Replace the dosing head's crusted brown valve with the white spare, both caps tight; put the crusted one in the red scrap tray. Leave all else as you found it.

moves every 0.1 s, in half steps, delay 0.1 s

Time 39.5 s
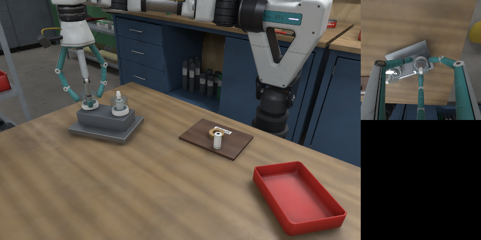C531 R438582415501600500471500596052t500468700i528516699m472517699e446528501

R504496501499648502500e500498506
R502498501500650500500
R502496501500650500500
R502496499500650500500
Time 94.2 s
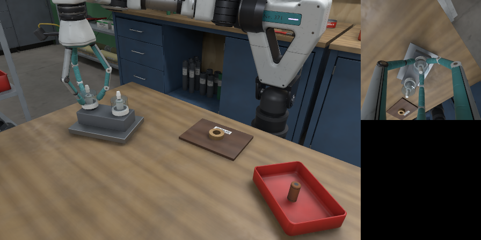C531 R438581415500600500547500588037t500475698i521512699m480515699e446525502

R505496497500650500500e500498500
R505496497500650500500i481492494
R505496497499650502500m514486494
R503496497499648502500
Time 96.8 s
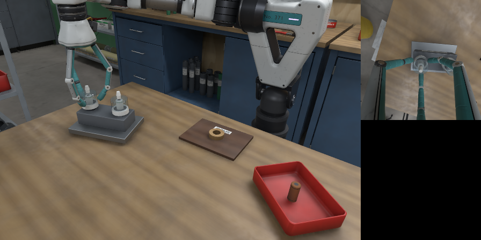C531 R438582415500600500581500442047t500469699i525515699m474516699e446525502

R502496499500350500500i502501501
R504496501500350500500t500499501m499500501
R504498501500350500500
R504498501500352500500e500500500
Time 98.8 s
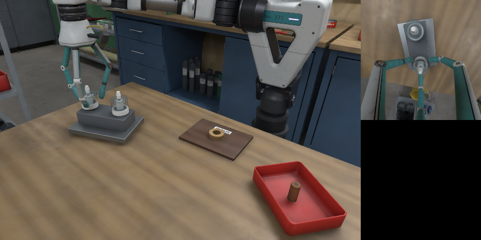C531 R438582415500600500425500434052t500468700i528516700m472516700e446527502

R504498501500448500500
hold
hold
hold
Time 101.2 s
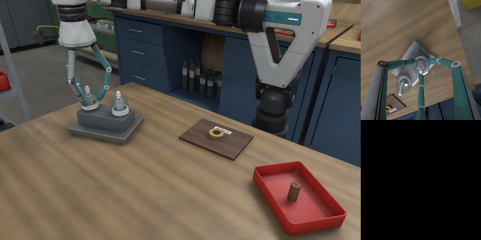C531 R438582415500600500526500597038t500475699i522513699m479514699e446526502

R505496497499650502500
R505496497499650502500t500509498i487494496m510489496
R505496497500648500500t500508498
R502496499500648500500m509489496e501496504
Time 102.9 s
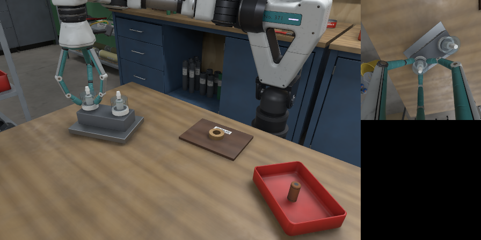C531 R438582415501600500509500400038t500473699i521512699m478512699e446524502

R502496501500484500500t500499500i501500500m499500500
R502496501500474500500t500499500i501501500m499501500
R502496501500456500500t500498500i502501500m499501500
R504498501500434500500t500498500i502501500m498502500
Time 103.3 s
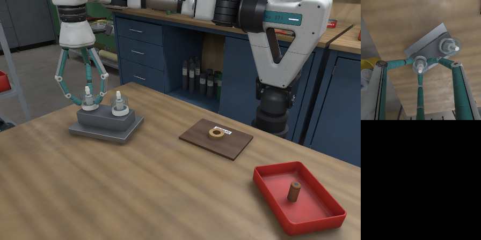C531 R438582415500600500517500401041t500471699i522513699m476512699e446525502

R504498501500406500500t500496500i503501500m497502500e500500500
R504498501500382500500m497502500
R502496501500368500500t500499500i503501500m498502500
R504498501500362500500i502501500
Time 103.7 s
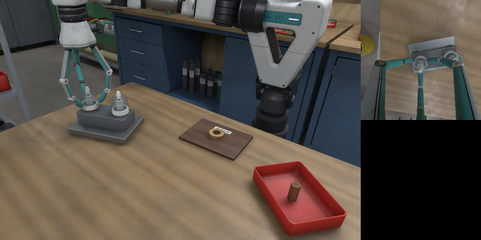C531 R438582415500600500562500422048t500467699i525515699m474514699e446525502

R502498501500360500500i502501500m499501500
R504496501500360500500m499501500e499504502
R504496501500360500500
R504498501500360500500
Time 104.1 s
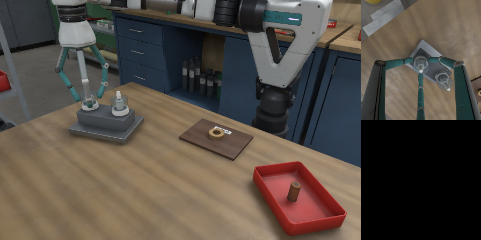C531 R438582415500600500600500493051t500468699i527516699m472516699e446526502

R502498499500360500500e500502500
R502498499498360499500
R502496499498360499500
R504496501500360500500
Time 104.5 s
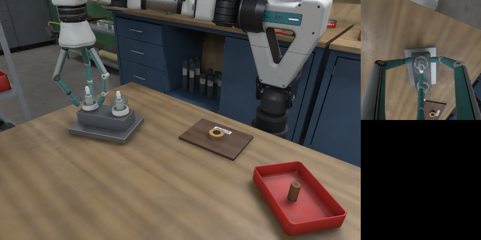C531 R438582415500600500571499570052t500468699i528516699m472516699e446525502

R504498501499360502500
R504498501499360502500e499502502
R502496501498360499500
R502496501500368500500
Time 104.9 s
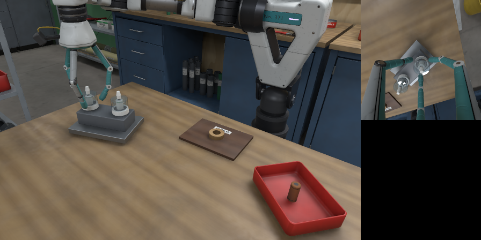C531 R438582415500600500495500600052t500468699i528516699m472516699e446526502

R502496501500406500500
hold
hold
hold
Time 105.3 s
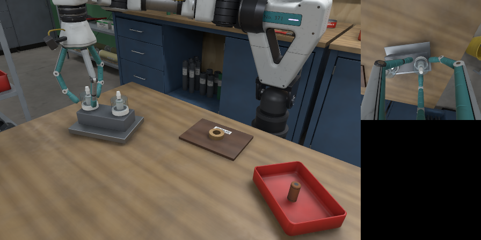C531 R438582415500600500439500579052t500468699i528516699m472516699e446527502

hold
R504498501500504500500t500502500i498499500m502499500
R504498501500508500500t500505500i496498500m504498500
R504498501500516500500m504498500
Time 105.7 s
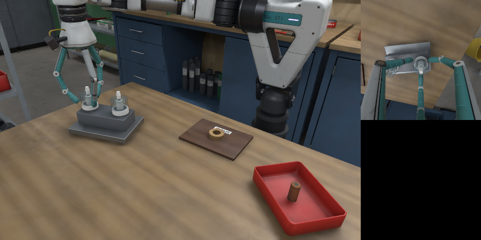C531 R438582415500600500439500579049t500469699i527515699m473516699e446527502

R504496499500526500500t500505500i497498500m504498500
R504496499500544500500t500505500i497498500m504498500
R504496499500566500500i497498500m504497500e501496504
R502498501500596500500t500501500i498500500m501498500
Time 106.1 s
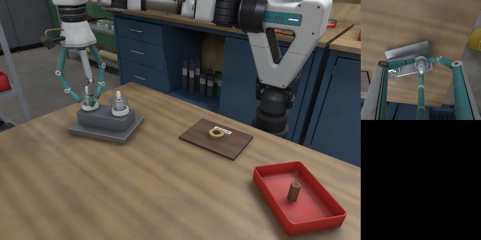C531 R438582415500600500455500589041t500475700i524513699m477515700e446527502

R502498501500620500500t500508498i488495497m511492497
R504498501500634500500t500517494i477489492m521486492
R504498501500640500500t500522492i471485489m527482489
R504496501500642500500e500498500
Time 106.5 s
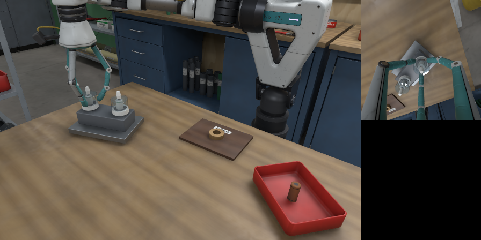C531 R438582415500600500523500597037t500477699i523512699m479514699e446526502

R504496501502642501500
R504496501502642501500
R506496500502638501500i471487490
R506496500499618502500e501496504
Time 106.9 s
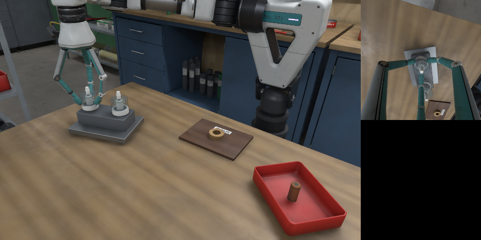C531 R438583415500600500588499547037t500477698i523511699m479514699e446526502

R506496500499594502500
R506496502500578500500i469491490m521481491
R506496502500570500500
R506496502500556500500i466494490m519478491
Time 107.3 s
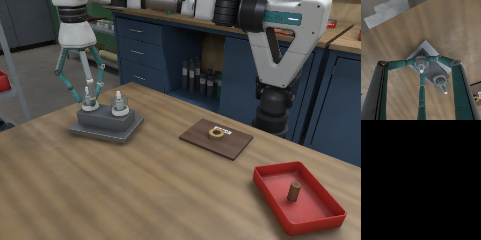C531 R438583415500600500600500492037t500476698i526508699m482515699e446525502

R506496502500540500500i466496490m518477491
R504496499500490500500i465499490m516474491
Ri465501489m516471490
Ri464502489m515470490
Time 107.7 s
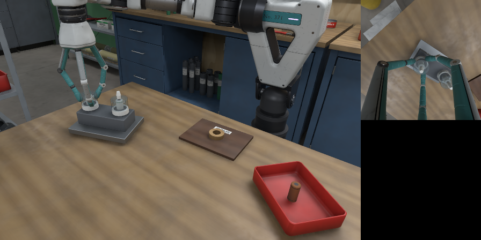C531 R438583415500600500598500479037t500476698i525506699m482518699e446525502

hold
Rt501521494i466500490m518470490
R503496497499504502500
R503496497499514502500t501521494i465501490m518469489
R503496497500526500500
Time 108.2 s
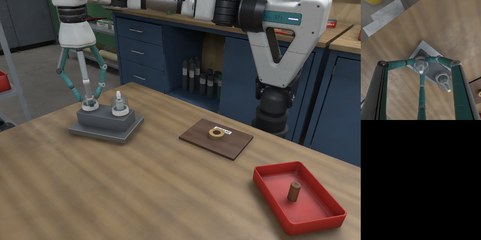C531 R438583415500600500599500483037t500476698i524508699m480516699e446525502

R503496497498534499500t501521494i464503489m517468489
R505496497498534499500t501520494i463503489m520474489
R504496501499490502500
hold
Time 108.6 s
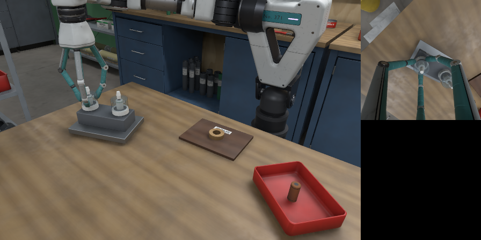C531 R438583415500600500595500468036t500477698i525506699m478512699e446525502

hold
Rt501519495m523475489
hold
R504498501500500500500
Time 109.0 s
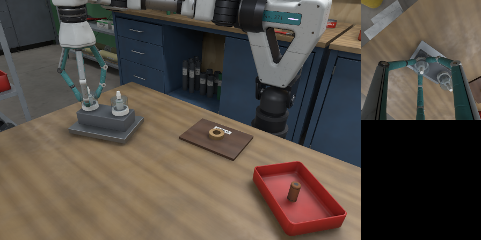C531 R438583416499600500597501478036t500478698i523509699m476511699e446526502

hold
Rt501518494m524476489
R504498499
Rt501511497i481495495m515486494
R505498497500500500500t500502500i496500500m503497500
R505498497500498500500t500499500i500501500m499500500
R505498497500494500500t500499500i500502500m498500500
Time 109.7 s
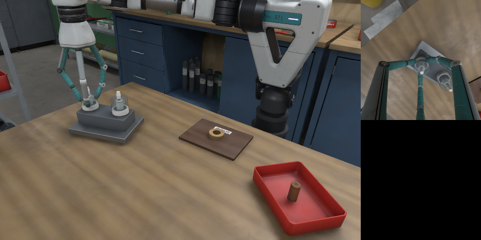C531 R438583416500600500598500479038t500477699i524508699m476512699e446526503

R504488499500494500500t500499500i500503500m498501500
R504464499t500498500i501503500m498501500
R504434499t500492500i505506500m494504500
R506406502t500485500i510509500m491506500
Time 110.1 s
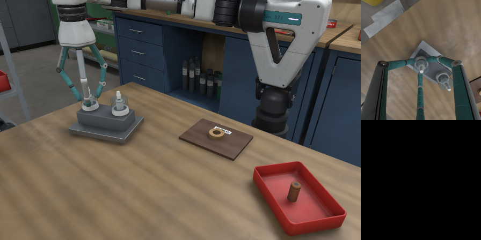C531 R438581415500600500598500482043t500474699i526511699m474513700e446525502

R514394510t500488500i507507500m494505500
R531402523t500495500
R544420536i500501500e506464524
R553444543m500501500
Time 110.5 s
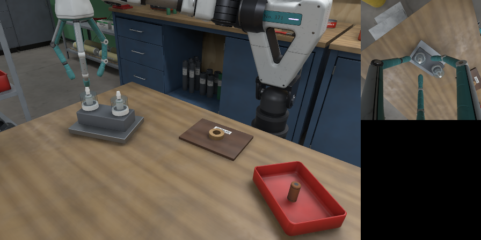C531 R440565416500600500598500482065t500461699i534519699m466518700e447520501

R548466537
R533484523e505492522
R514494510
hold
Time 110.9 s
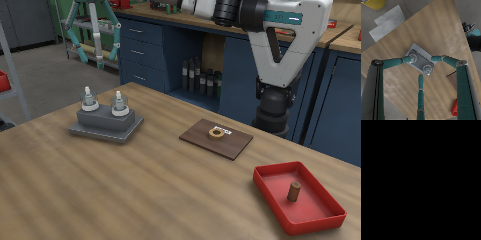C531 R447558423499600500598501482065t500462699i534520699m467519700e448516506

hold
hold
hold
hold
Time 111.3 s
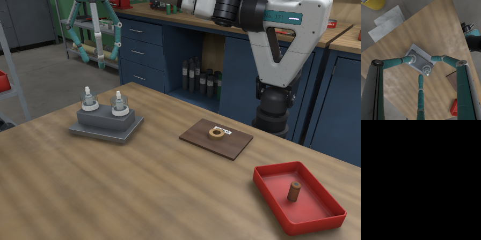C531 R447558423500600500598500482065t500462699i534520699m467519700e448515507

hold
hold
hold
hold
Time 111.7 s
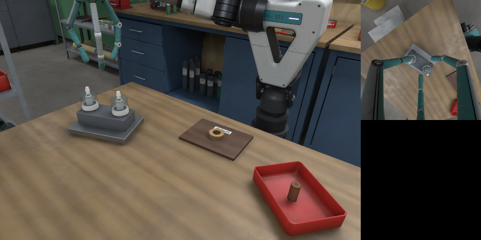C531 R447558423500600500598500482065t500462699i534520699m467519700e448515507

hold
hold
hold
hold
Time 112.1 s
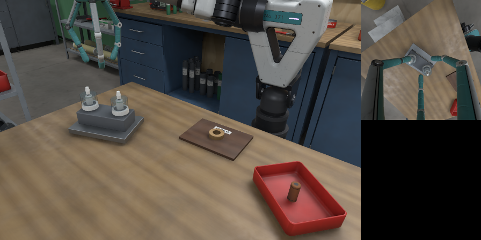C531 R447558423500600500598500482065t500462699i534520699m467519700e448515507

done
